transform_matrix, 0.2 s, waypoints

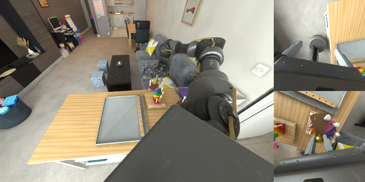R 415 -625 255, 1 11 -99, 99 -11 0, 26. L 450 299 429, 0 0 -100, 44 -90 0, 110. Base. Head -45 45. Camera 108 -58 756, 50 -50 -71, -71 -71 0
right matrix: 0.111 0.994 0.013 0.415 0.988 -0.112 0.106 -0.625 0.106 0.001 -0.994 0.255; gripper: 0.026
left matrix: 0.896 0.443 0.001 0.450 0.443 -0.896 -0.003 0.299 -0.001 0.003 -1.000 0.429; gripper: 0.110
base: 0.000 0.000 0.000
head: -0.785 0.784

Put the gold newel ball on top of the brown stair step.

right matrix: 0.111 0.994 0.014 0.416 0.988 -0.112 0.105 -0.625 0.106 0.002 -0.994 0.246; gripper: 0.011
left matrix: 0.896 0.443 0.000 0.450 0.443 -0.896 -0.003 0.299 -0.001 0.003 -1.000 0.429
